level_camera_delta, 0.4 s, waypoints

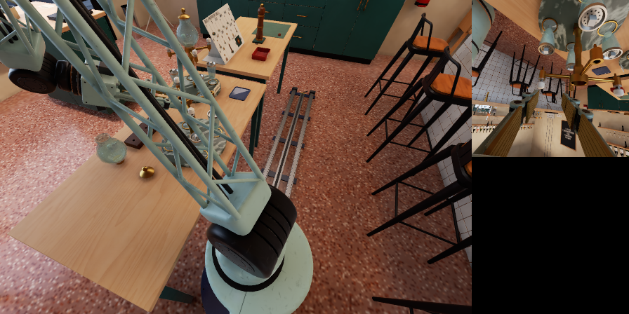R -225 399 585, 85 43 30, -32 -2 95, 59. Base. Camera 727, 0 78 62, 100 0 0

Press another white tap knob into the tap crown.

R374520563500532538503
